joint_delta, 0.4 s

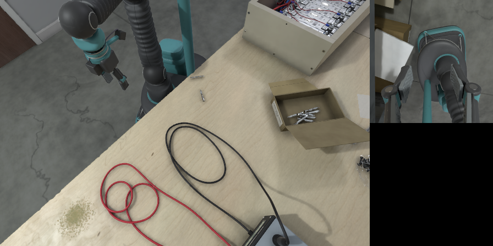R joints -14 -14 89 -1 105 22, 349 67 63, 0 -2 -100, -14 -99 2, 54. Torso joints 84. Camera 648 471 592, -38 -23 -90, -34 94 -10

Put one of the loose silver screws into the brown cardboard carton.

R347500468504541815479
